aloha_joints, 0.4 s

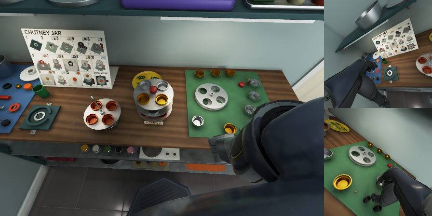R joints 53 25 47 98 27 -113 -69, 217 -540 93, 11 11 -99, 96 -26 8, 16, tips 15 25 125, 15 69 126, 7 44 74, -10 40 66, -21 39 59. L joints 69 88 -48 94 76 -97 19, 485 366 394, 0 0 -100, -100 0 0, 96, tips 15 12 123, 21 -106 124, 4 -106 125, -13 -107 122, -28 -104 102. Torso joints 648. Base. Head -22 57. Camera 97 -27 656, 50 -21 -84, -38 -92 0
[1.198, 1.528, -0.842, 1.646, 1.323, -1.697, 0.324, 1.00, 0.015, 0.012, 0.123, 0.021, -0.106, 0.124, 0.004, -0.106, 0.125, -0.013, -0.107, 0.122, -0.028, -0.104, 0.102, 0.932, 0.428, 0.822, 1.703, 0.468, -1.981, -1.201, 0.17, 0.015, 0.025, 0.125, 0.015, 0.069, 0.126, 0.007, 0.044, 0.074, -0.010, 0.040, 0.066, -0.021, 0.039, 0.059, 0.648, 0.000, 0.000, 0.000, -0.392, 0.996]

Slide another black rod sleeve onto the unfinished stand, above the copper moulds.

[1.198, 1.528, -0.842, 1.645, 1.322, -1.697, 0.323, 1.00, 0.015, 0.012, 0.123, 0.021, -0.106, 0.124, 0.004, -0.106, 0.125, -0.013, -0.107, 0.122, -0.028, -0.104, 0.102, 1.090, 0.528, 0.768, 1.539, 0.330, -1.969, -1.297, 0.17, 0.015, 0.025, 0.125, 0.015, 0.068, 0.126, 0.007, 0.044, 0.074, -0.010, 0.040, 0.066, -0.021, 0.039, 0.059, 0.648, 0.000, 0.000, 0.000, -0.392, 0.996]
